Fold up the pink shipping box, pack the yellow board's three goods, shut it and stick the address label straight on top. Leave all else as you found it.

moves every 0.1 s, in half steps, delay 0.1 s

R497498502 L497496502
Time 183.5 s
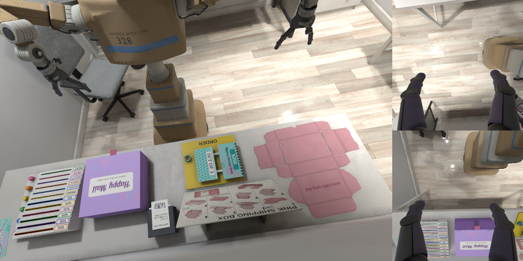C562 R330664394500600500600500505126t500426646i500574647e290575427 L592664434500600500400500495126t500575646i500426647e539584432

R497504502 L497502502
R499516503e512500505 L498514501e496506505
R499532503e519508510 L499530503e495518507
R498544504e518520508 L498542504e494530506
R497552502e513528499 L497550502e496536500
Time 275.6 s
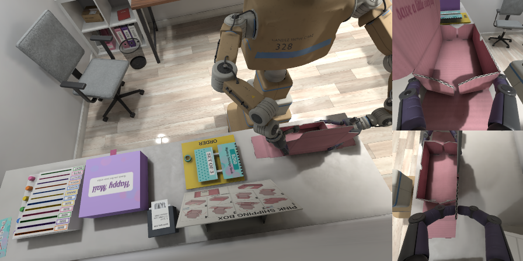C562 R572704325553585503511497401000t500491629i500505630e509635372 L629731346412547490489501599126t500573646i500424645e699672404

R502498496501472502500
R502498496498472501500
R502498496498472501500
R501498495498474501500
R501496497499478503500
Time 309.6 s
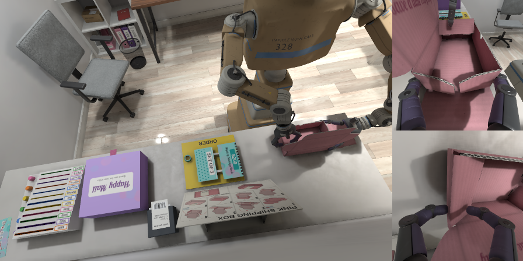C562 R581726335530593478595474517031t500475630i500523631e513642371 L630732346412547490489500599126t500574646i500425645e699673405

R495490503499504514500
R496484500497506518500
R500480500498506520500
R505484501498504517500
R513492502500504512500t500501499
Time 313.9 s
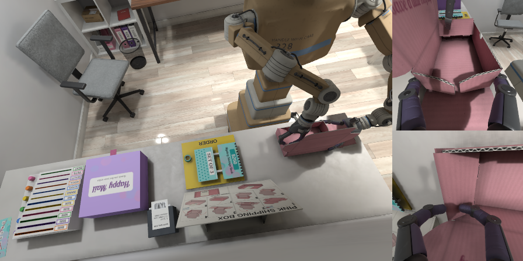C562 R583723334478593472597524503020t500471633i500508639e557635378 L630732346412547489488500599126t500574646i500425645e699673405

Ri500482500
Ri500486501
Ri500495504
hold
hold
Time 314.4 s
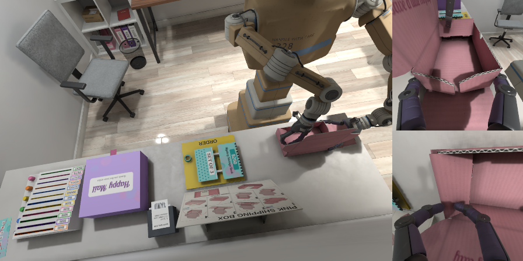C562 R585723334479593471597523504015t500468636i500500645e557635378 L630732346412547489488500599126t500574646i500425645e699673404

hold
L497498502
hold
L497498502
hold
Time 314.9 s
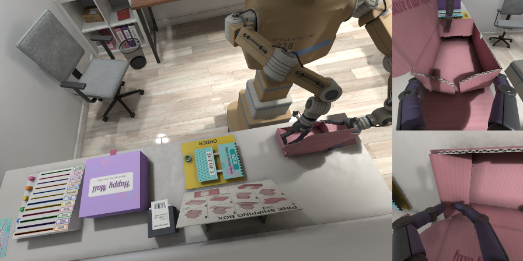C562 R585722334479594472597523504013t500470634i500499645e557635378 L630732346412547490488500599126t500574646i500425645e699673404

L498498501
hold
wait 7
R485502502503498494500t500497505i500532496 Lt500493502i500512504
R479490503504496484500t500489508i500533486 Lt500499500i500502501
R478486501504494475500i500528486 Lt500502500i500498500
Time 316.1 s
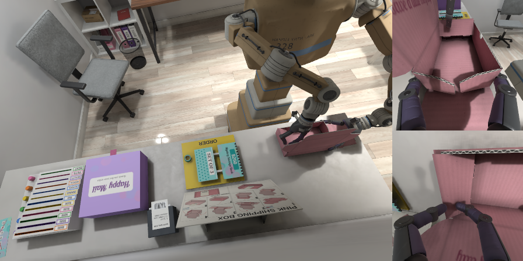C562 R583722334485595473598517505034t500467638i500518641e550632375 L630732346412547490488500599126t500575645i500425646e699672404

R479488503503492473500i500509490 Lt500503499i500496499
R477490504504492470500t500502502i500492494 Lt500502499
R477492504504492470500t500507501i500475494
R476494502504492470500t500504501i500481497
R478496501504492470500t500502500 Lt500497501
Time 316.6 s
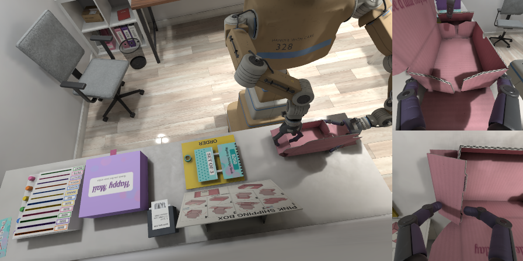C562 R578720334511596475599492512033t500461644i500510628e524631371 L631732346412547490489500599126t500581643i500418643e699672405

R485498502502494480500t500505497i500496501 Li500504501
Rt500505495i500495500 Li500505502
Rt500505495 Lt500496502i500506502
Rt500504495i500495499 Lt500495502i500508503
Rt500503496 Lt500491504i500514506
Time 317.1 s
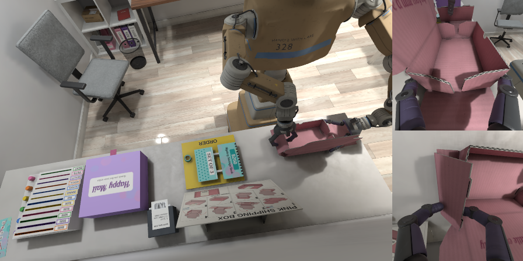C562 R576720334520595476597484515022t500466638i500504628e517632371 L630732346412547490489500599126t500581643i500419643e699672405

Rt500503496i500496500 Lt500487505i500520507
Rt500502497
R497498502t500501498i500499501 Lt500488505i500518506
Rt500500498 Lt500492503i500510504
Lt500495502i500507503
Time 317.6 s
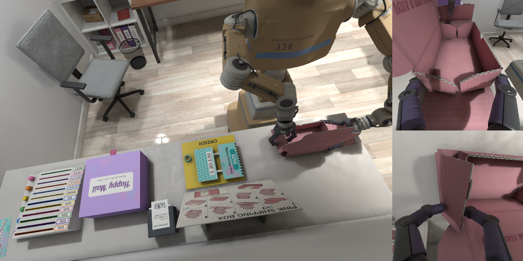C562 R576720334520595476597483515017t500468633i500501629e516632371 L630732346412547490489500599126t500575645i500426646e699672405

Rt500508497i500522502 Lt500496502i500505503
R499498503 Lt500498501i500504502
Rt500508498 Li500503501
Ri500508500 Lt500498501
Rt500503499 Li500503501
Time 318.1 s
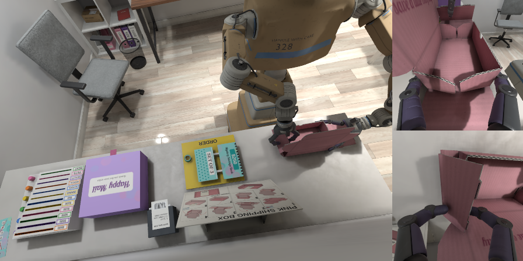C562 R576720334520595476597483515030t500476630i500522631e516632371 L630732346412547490489500599126t500576645i500424645e699672405

Rt500502499 Li500503501
Rt500501499 Li500502501
Lt500497501
hold
Lt500498501
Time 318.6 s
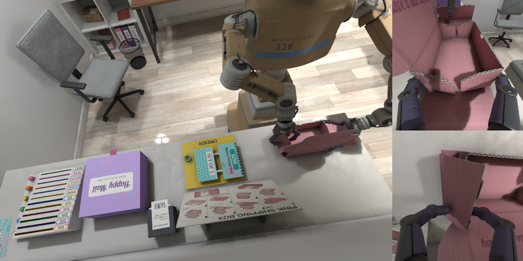C562 R576720334520595476597483515029t500478629i500524631e516632371 L630732346412547490489500599126t500577644i500422645e699672404

R498492501499500498500t500499500
R494472497501498490500
R487452494502494480500
R473462493504490470500
R465484495504488463500t500499501e403522523
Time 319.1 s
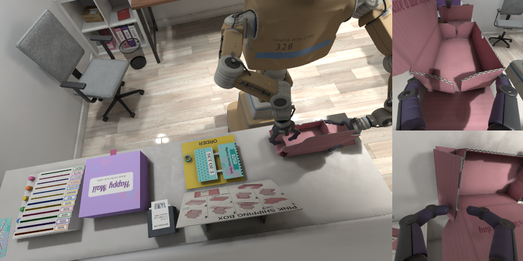C562 R574713333533592479594471518030t500477629i500524631e506631373 L630732346412547490489500599126t500579644i500422644e699672404

R466506497506488458500e410540528
R472516500506488458500
R481528504505490460500 Li500503502
R495532507502490464500
R507534508501494474500
